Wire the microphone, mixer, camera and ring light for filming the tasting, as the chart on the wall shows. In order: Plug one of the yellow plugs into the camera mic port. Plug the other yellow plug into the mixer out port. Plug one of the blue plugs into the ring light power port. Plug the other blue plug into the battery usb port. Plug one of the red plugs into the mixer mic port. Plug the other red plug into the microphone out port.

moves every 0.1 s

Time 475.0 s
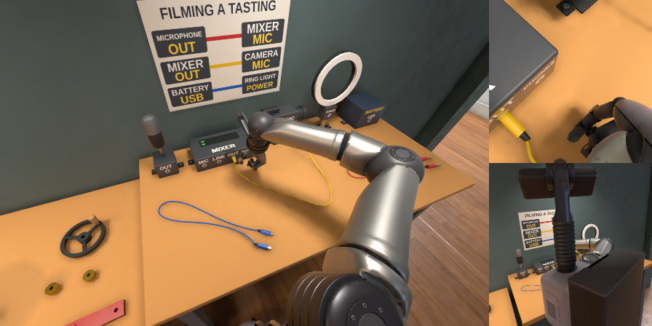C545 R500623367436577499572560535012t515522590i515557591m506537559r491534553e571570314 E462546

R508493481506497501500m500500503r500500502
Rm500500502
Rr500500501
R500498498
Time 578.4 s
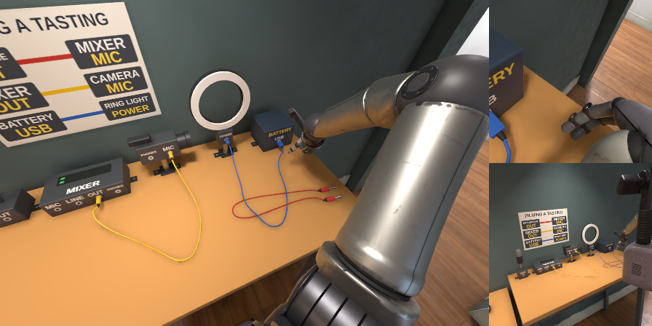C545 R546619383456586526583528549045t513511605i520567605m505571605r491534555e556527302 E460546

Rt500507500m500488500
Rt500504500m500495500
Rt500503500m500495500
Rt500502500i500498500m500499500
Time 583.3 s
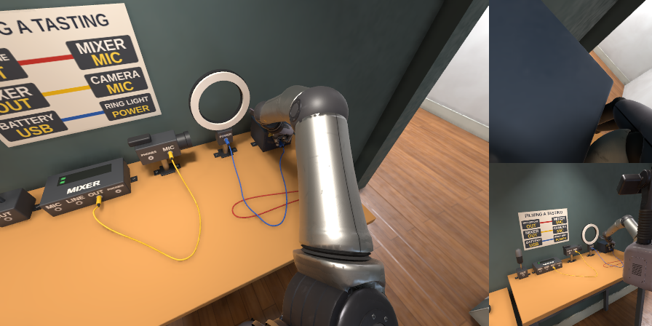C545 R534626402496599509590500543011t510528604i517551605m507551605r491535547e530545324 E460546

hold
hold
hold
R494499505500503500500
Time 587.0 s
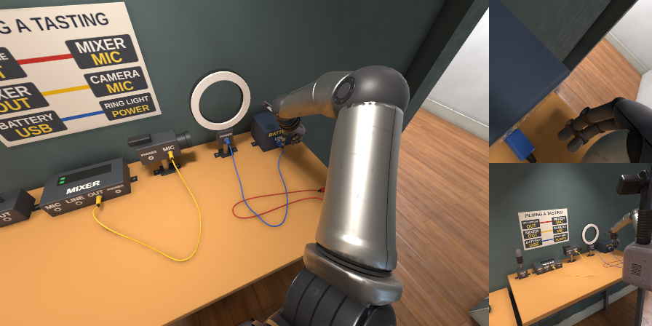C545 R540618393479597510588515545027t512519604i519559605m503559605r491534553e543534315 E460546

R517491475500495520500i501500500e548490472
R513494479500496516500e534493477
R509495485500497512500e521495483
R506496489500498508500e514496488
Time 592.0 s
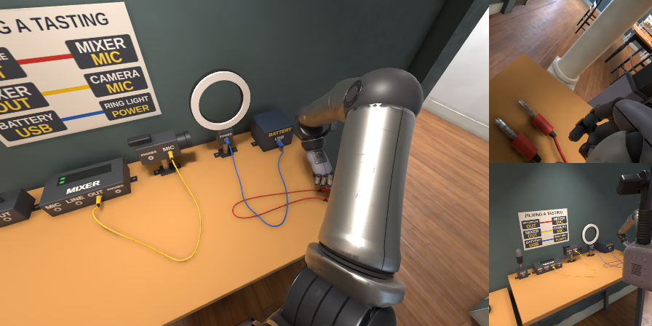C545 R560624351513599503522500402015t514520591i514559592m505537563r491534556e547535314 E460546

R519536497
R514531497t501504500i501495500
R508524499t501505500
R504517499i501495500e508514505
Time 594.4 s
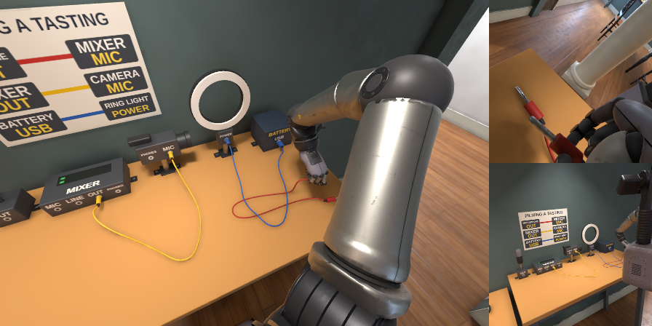C545 R553619350508599511537507408003t514528590i515548592m505538553r491536547e548529309 E460546

R440492494509469509500e488478484
R439494494509469509500
R439494494509469509500
R439495494510469510500
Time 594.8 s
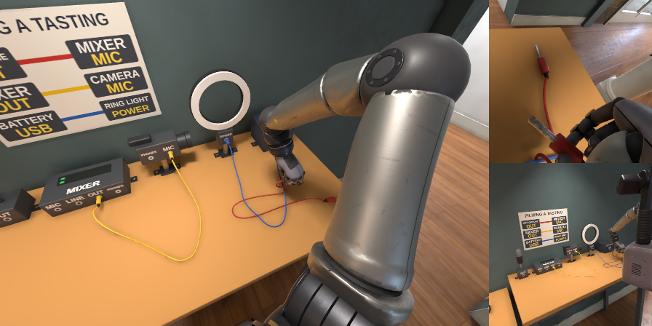C545 R530617348491597522568522431003t514528590i515548592m505538553r491536547e544523304 E460546

R439495495510469510500
R439495495510469510500
R439495495510469509500
R439495495509469509500
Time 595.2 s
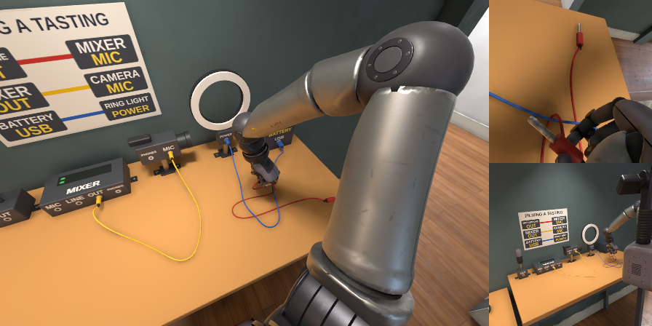C545 R510615347472592526585537462003t514528590i515548592m505538553r491536547e541520302 E460546

R439496495509469509500e486495498
R440496495509469510500e485496499
R440496495510469510500e484498500
R439495496510469510500e485499502
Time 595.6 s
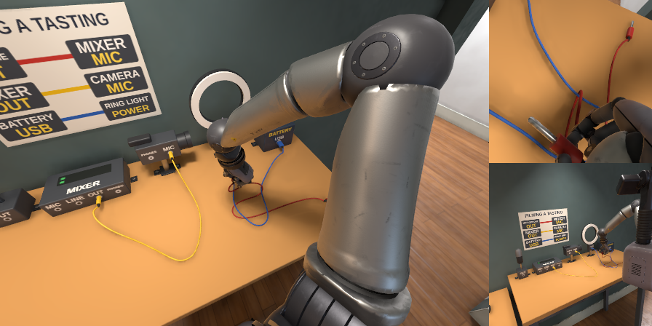C545 R489614346454586522588548497003t514528590i515548592m505538553r491536547e536519302 E460546

R440495496510469509500
R447496496509472508500
R456497497507477507500
R467497497505483506500
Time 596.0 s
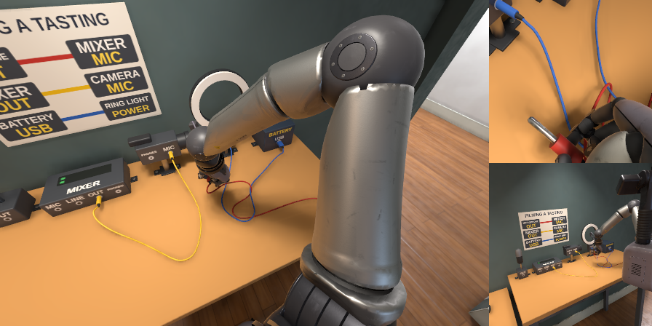C545 R472613345441580514580554528003t514528590i515548592m505538553r491536547e531519303 E460546

R476498498504488504500
R486498498
R493499499
R497499499500499501500
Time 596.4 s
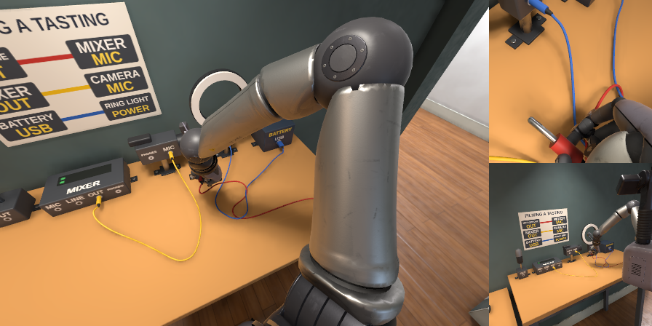C545 R467612344438578511576555535003t514528590i515548592m505538553r491536547e529520304 E460546

hold
hold
hold
B501502501
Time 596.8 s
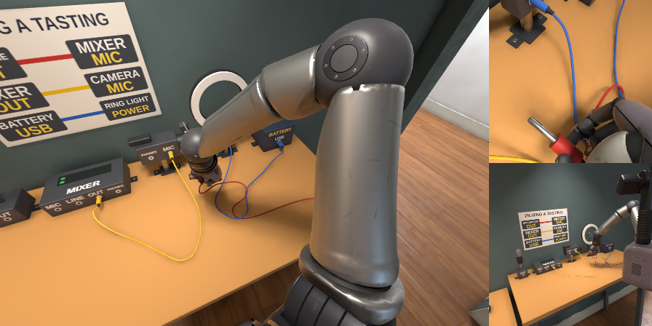C545 R467612344437577511575556535003t514528590i515548592m505538553r491536547e529520304 E460546

B504509505
B508520510
B513531516
B517540521
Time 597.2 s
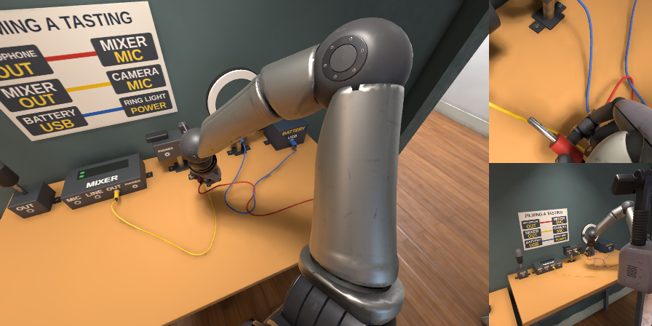C545 R466612344437577511575556535003t514528590i515548592m505538553r491536547e531520304 E460546

B520548525
B522554528
B523558529
B523560530
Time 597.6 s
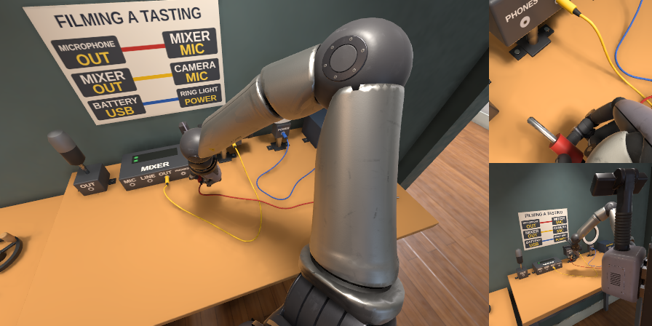C545 R467612344437577511575556535003t514528590i515548592m505538553r491536547e533520304 E460546

B523559530
B523556529
B521551527
B518544523
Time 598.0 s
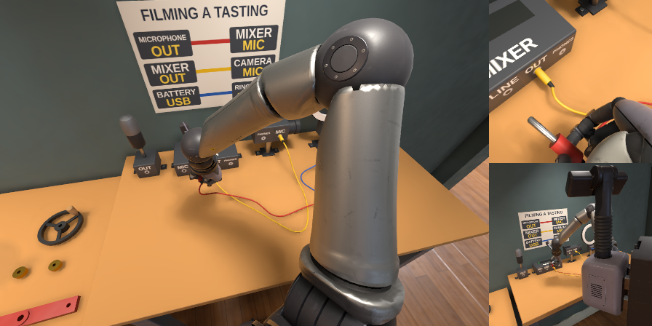C545 R468612344438577511575556535003t514528590i515548592m505538553r491536547e533520304 E460546

B514535518
Rt504518490i504482486 B510525513
B506515508
hold
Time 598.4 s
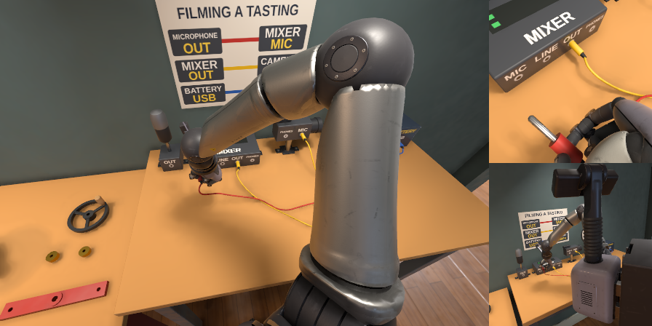C545 R468612344438577511575556535003t515528590i516548591m505538553r491536547e531520304 E460546

hold
hold
hold
hold
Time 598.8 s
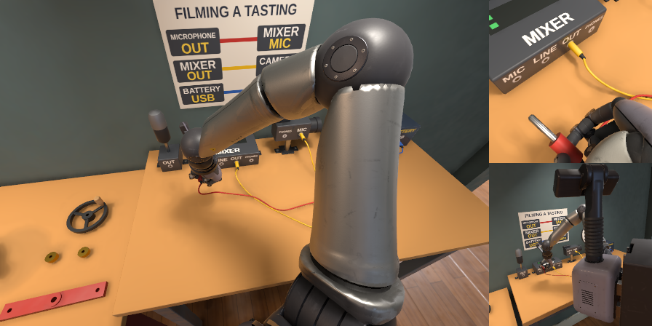C545 R467612344437577511575556535003t515528590i516548591m505538553r491536547e529520304 E460546

R500511504496503500500
R502524510492506500500
R503540518487509501500
R503549524484511501500
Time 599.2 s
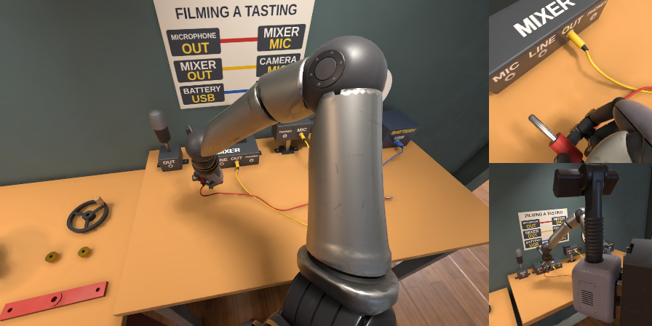C545 R468621348438578507577559524003t515528590i516548591m505538553r491536547e528525309 E460546

R501543528486510501500
R500531529490507500500
R499516526
R498506520
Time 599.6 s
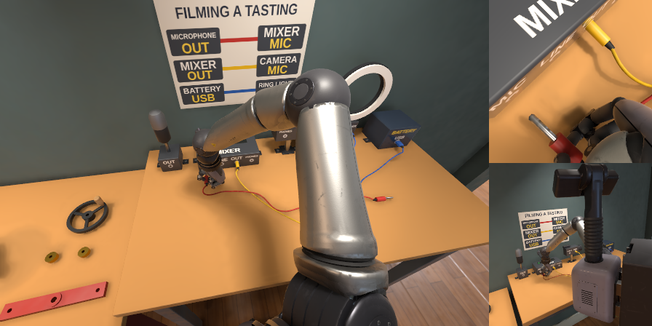C545 R468631357438578503578561512003t516528590i516548591m505538553r491536547e527537319 E460546

R498501512
hold
hold
R500499500
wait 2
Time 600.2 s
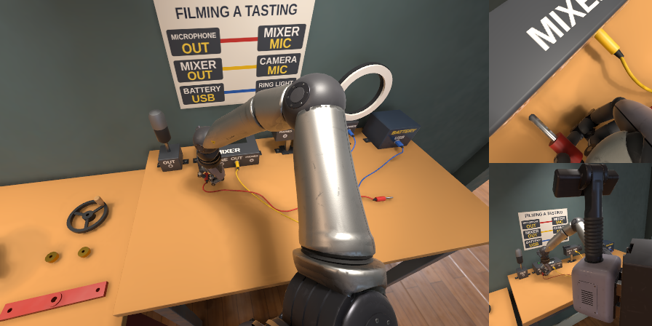C545 R467631360438578503578561512003t516528590i516548591m505538553r491536547e526539320 E460546

R500499502
R500499505
R500499507
R499499508
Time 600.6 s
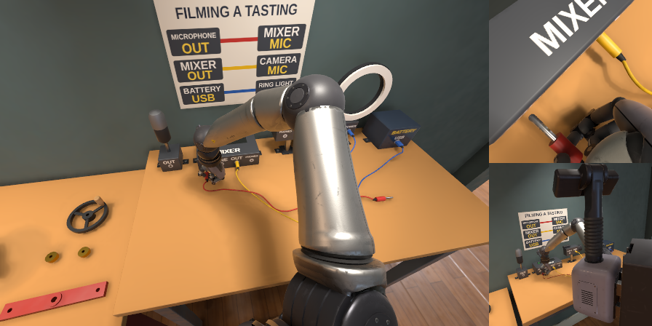C545 R468631361438578503578561512003t516528590i516548591m505538553r491536547e526540320 E460546

R498499508
R498500508
hold
hold
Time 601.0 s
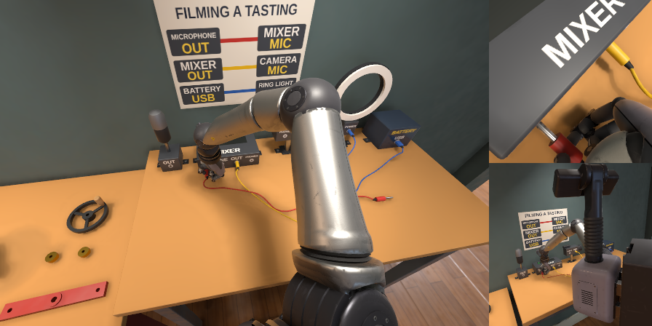C545 R467631364438578503578561512003t515528590i516548591m505538553r491536547e525541321 E460546

hold
hold
hold
hold
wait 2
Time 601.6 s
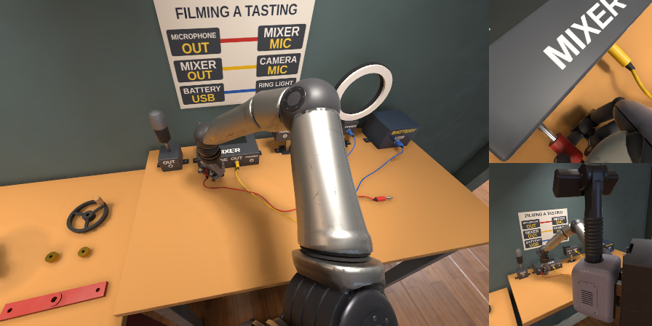C545 R467631364438578503578561512003t515528590i516548591m505538553r491536547e525541321 E460546

hold
R498498503
R497498507
R496498511
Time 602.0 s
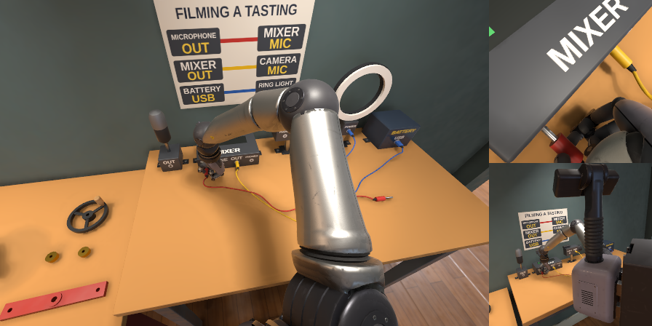C545 R467631365438579503578561512003t515528590i516548591m505538553r491536547e525542322 E460546

R496499513501500499500
R497499512502500489500
R497498509504500478500
R496498509506500469500
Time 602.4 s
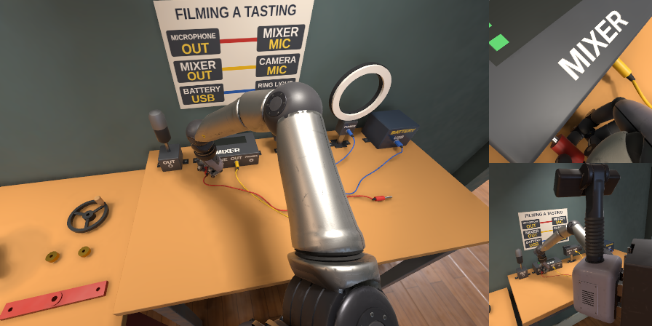C545 R466631368450586505586549513003t514528590i515548591m505538553r491536547e519543322 E460546

R496498509506500467500e439507488
R496498509505500476500
R496499508503500486500
R497499507
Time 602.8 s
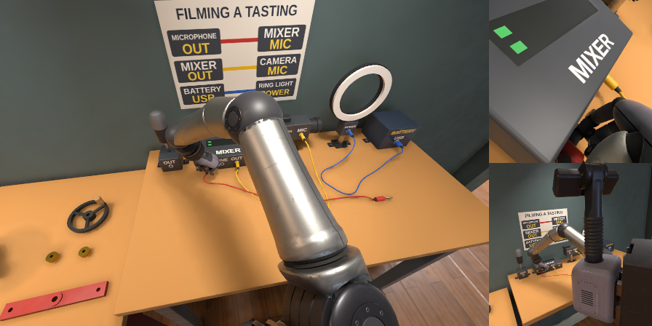C545 R467632370473596509596525514003t514528590i515548591m505538553r491536547e504545319 E460546

R498499507
R498499506
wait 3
R498499503
R499499500
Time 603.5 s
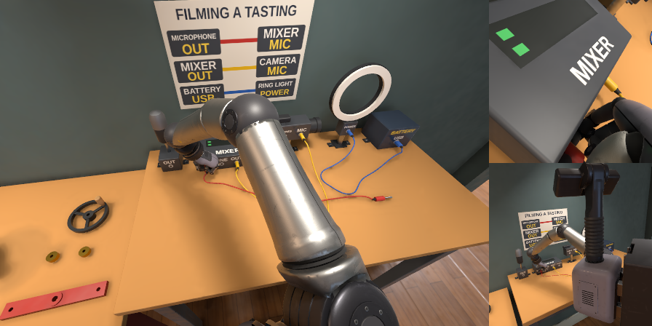C545 R467632371475596509596524514003t514528590i515548591m505538553r491536547e502546319 E460546

R499499497
R499499495
R499499495
hold
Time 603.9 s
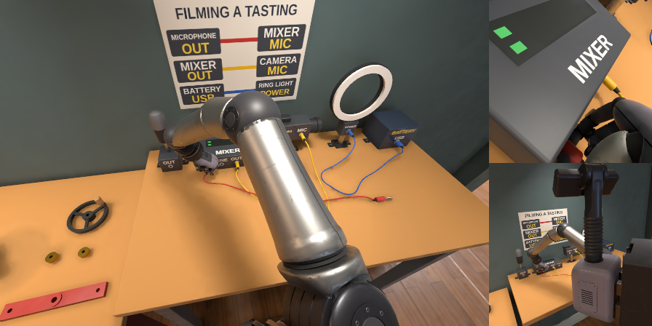C545 R467632369474596510596524515003t516528590i516548591m505538553r491536547e503545318 E460546

hold
hold
R500499498t502514494i503486491
R500499500t501505498i501494497
Rt500499500i500501500
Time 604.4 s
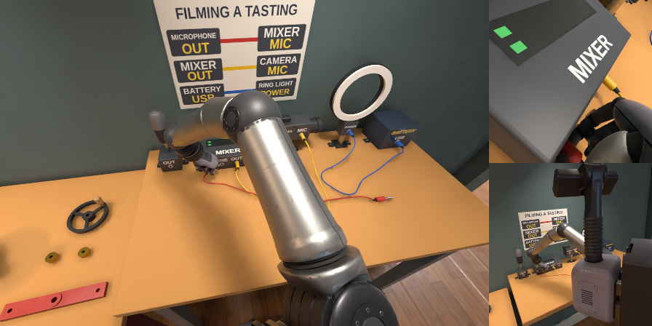C545 R467632369474596510596524515004t516527590i515549591m505538553r491536547e503545318 E460546

R500498499t500498500i500502500
R503491493t500497501i500503500
R507483485501499501500t500496500i500503500
R511477472505497504500t499493500i499509499m500499504r500499504
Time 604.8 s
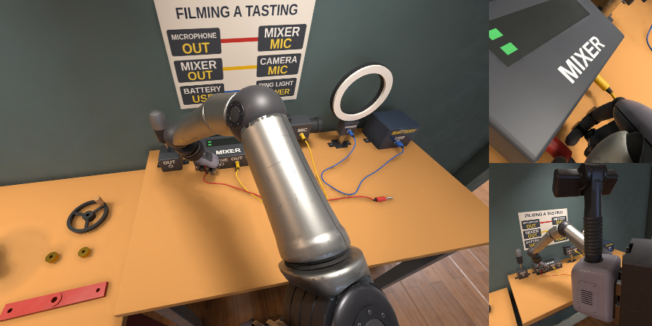C545 R468629367474596510596525516010t516523590i515553592m505538553r491536547e505542317 E460546

R513477460508494506500t499496500i499507500m500500505
R513480458509493507500t499498500m500500506r500499505
R512485462508494507500m500500505r500499504
R509490471505495505500t499501500m500499504r500499504
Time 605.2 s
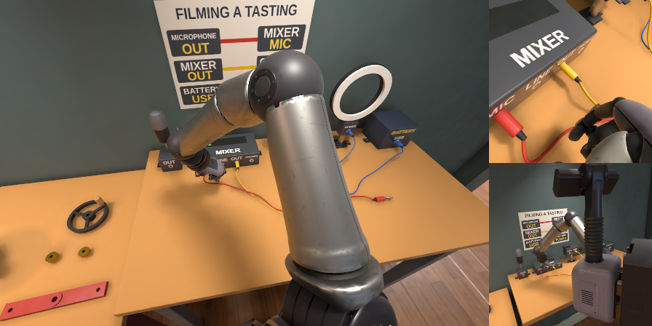C545 R472622355465592517592530525016t515520590i514559591m505537560r491534553e513529311 E460546

R506493479503497504500m500499503
R503496487502498502500m500500502
hold
hold
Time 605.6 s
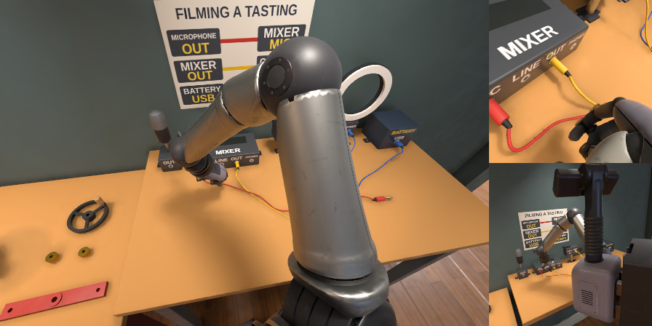C545 R473621351462591519591532528015t514520590i514559591m505537562r491534555e516524308 E460546

hold
hold
R514498498499506499500e505497497
R531498497498513498500e513495496
R552497496496520498500e524493496
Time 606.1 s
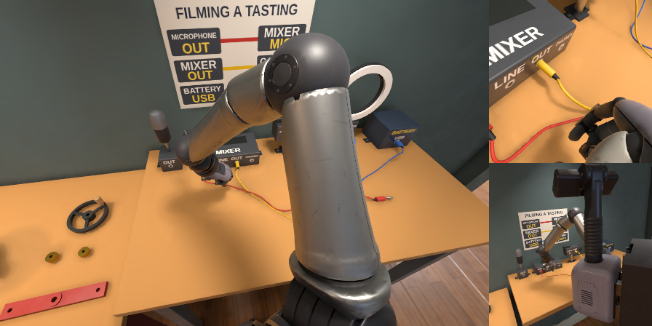C545 R479621351465592520593531520015t514520590i514559591m505537562r491534555e517523307 E460546

R566497495495526497500
R574497494494529496500
R577497493493531496500
R578497493493531495500
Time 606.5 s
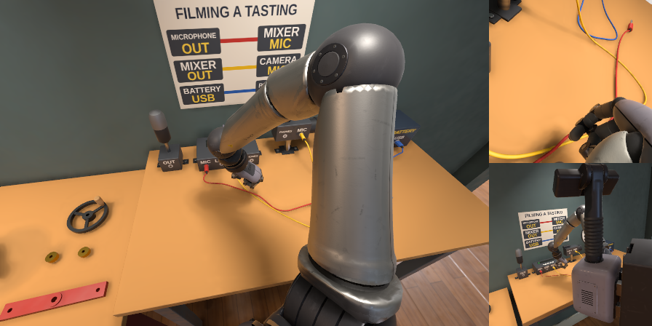C545 R503620350475594524595528487015t514520590i514559591m505537562r491534555e529521305 E460546

R578497493493532495500
R578497493494532495500
R578498493494532495500e532501492
R579498494494531495500e524501493
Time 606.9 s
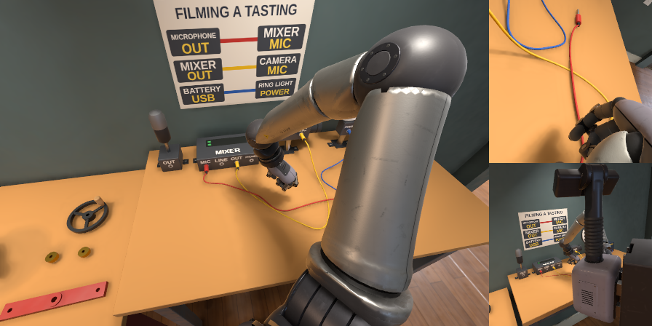C545 R530619348489597523585521452015t514520590i514559591m505537562r491534555e541521303 E460546

R579497494493531495500e514500495
R578497494493531495500e505500498
R578497495494532495500e505504503
R578496496494531495500e512510506
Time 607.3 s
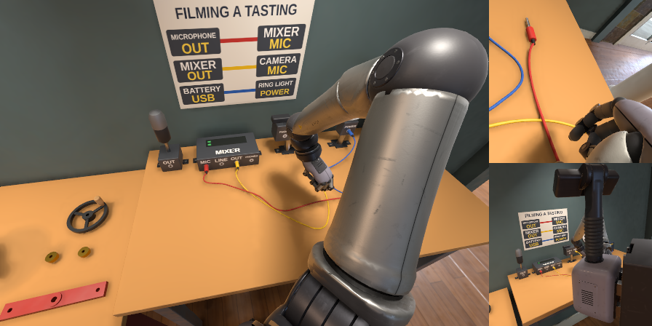C545 R556619346501598518563513424015t514520590i514559591m505537562r491534555e545521302 E460546

R579497496494531496500e520516509
R579497495494531496500
R577497495494531495500
R568497495495527495500
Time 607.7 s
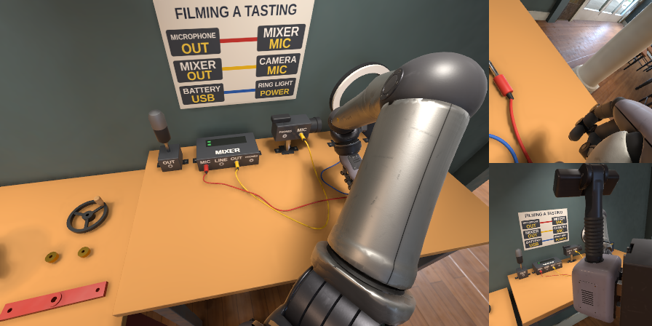C545 R582618345509599509533505406015t514520590i514559591m505537562r491534555e552527305 E460546

R555498496496522496500
R540498497497516497500
R528499497497511498500
R516499498
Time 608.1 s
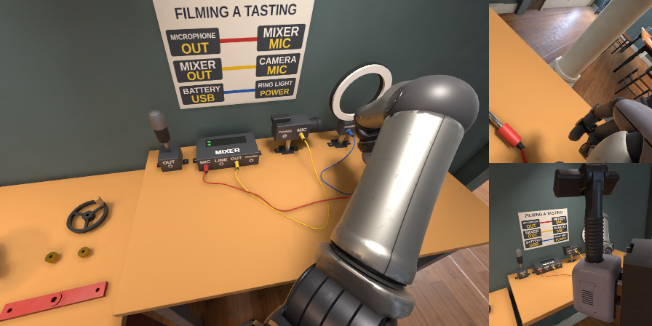C545 R596618344513599503516500401015t514520590i514559591m505537562r491534555e558535308 E460546

R507499499499503499500
hold
R500499499
hold
hold
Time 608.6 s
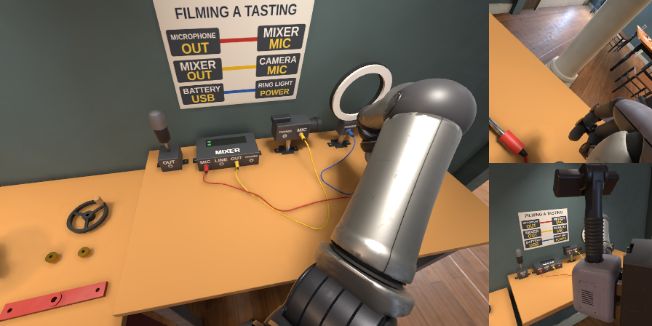C545 R597618343514599502514500401015t514520590i514559591m505537562r491534555e559536308 E460546

E491500
E468500
E440500
E422500
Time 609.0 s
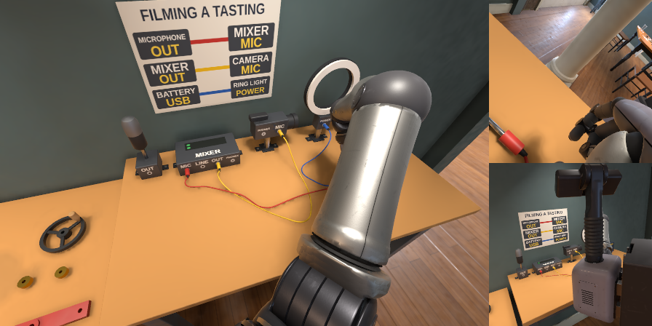C545 R578618357513599504529500404015t514520590i514559591m505537562r491534555e546536317 E451546

E425500
E449500
hold
hold
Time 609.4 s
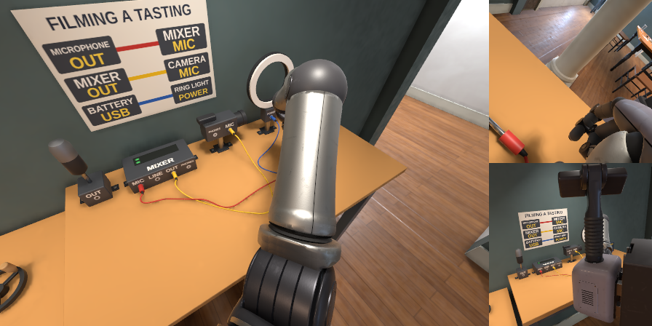C545 R549618371512599507549500413015t514520590i514559591m505537562r491534555e527536324 E439546

hold
hold
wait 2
R505507501
R511517502
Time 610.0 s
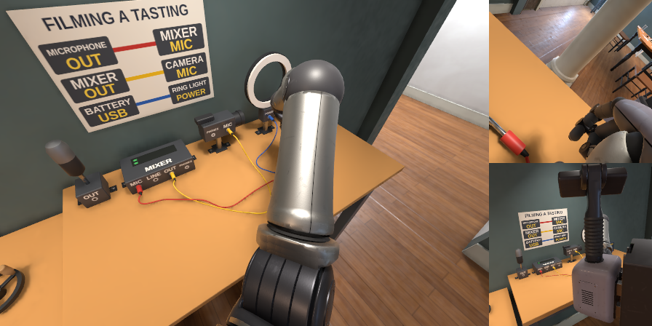C545 R549619372512599507550500413015t514520590i514559591m505537562r491534555e526536325 E438546

R518529504500501500500
R522536504
R520536504
R514532503501501500500t500504500i500496500
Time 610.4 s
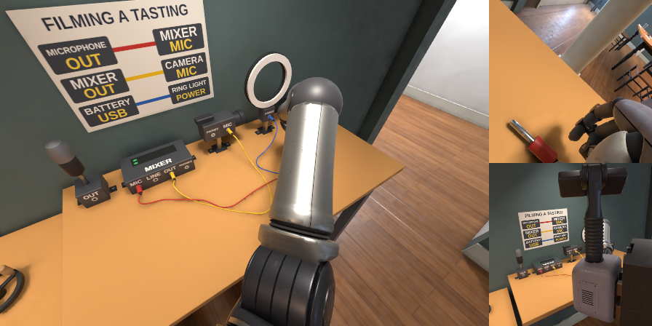C545 R555630373512599506549500413015t514520590i514559591m505537562r491534555e529544329 E438546

R508524501t500505500i500495500
R504518500i500495500
Ri501495500
Ri501495500
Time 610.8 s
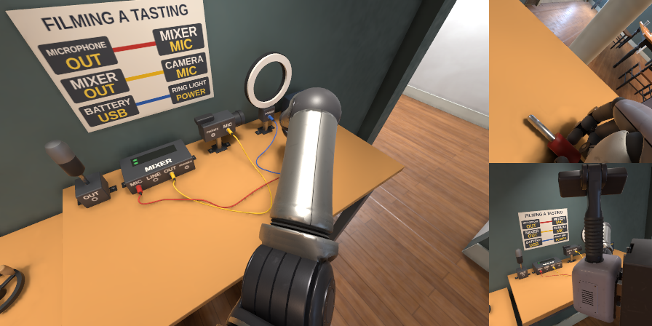C545 R557636374512599507548500412007t514525590i515552592m505537562r491534555e531549330 E438546

R500501499t500501500i500495500
Rt500502500i500495500
Rt501502499i501497499
Rt501510495i502490494m500500498r500500498
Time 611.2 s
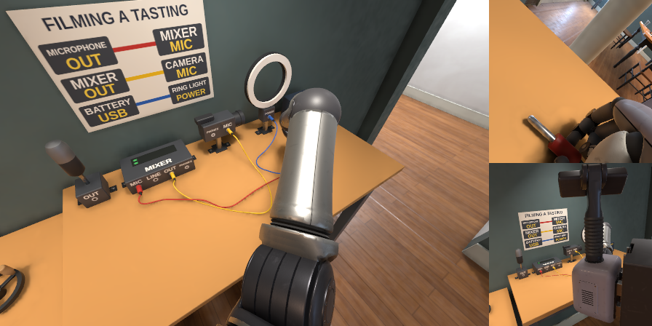C545 R557636374512599507548500413005t514525591i515550592m505537562r491534555e531550331 E438546

Rt502517491i503484489m500500497
Rt503518490i504483488r500500497
Rt503519489i504482488m500500497
Rt503519490r500500498
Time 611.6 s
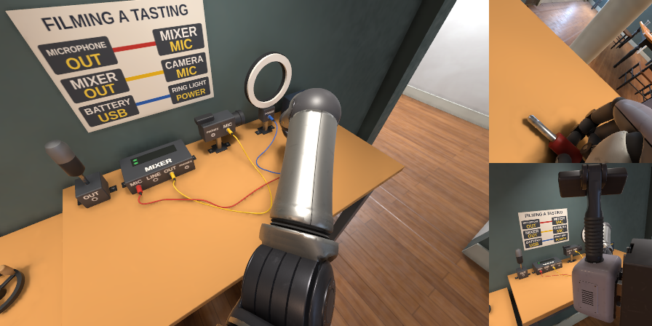C545 R557636374512599507548500413002t515528589i515548591m505537559r491534552e531550331 E438546

Rm500500497r500500498
Rr500500498
hold
Rm500500498r500501498
R499499500
hold
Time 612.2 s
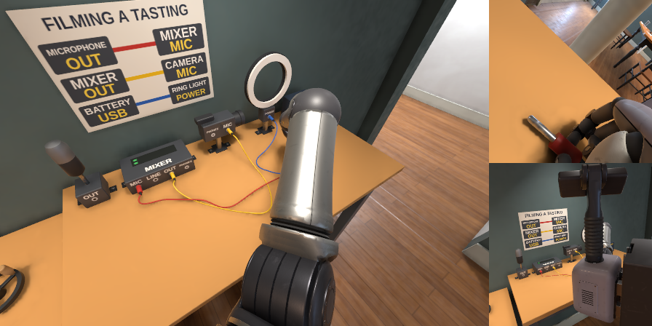C545 R557636374512599507548500413002t514528590i515548591m506537555r491535549e531550331 E438546

Rm500500498r500501498
R499499499
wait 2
R497483498
R493468496500499500500
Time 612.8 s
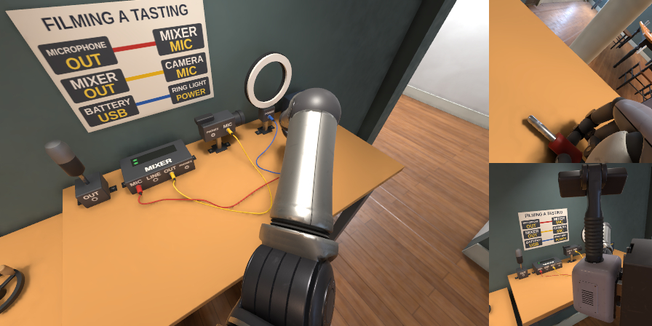C545 R556636374512599507548500413002t514528590i515548591m506537553r491536547e531549330 E438546

R481453492500494500500e485461485
R467449487501488501500
R449460481501480502500
R436475477502473502500
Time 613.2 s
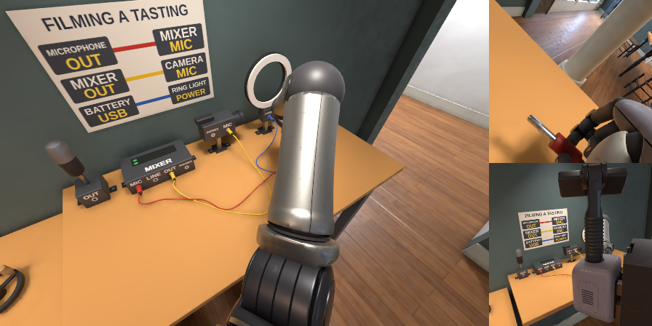C545 R547621371510599509558502419002t514528590i515548591m506537553r491536547e525535324 E438546

R428488475502468503500
R425494474502466503500
R424496474502466503500
R424496473503466503500e471479478
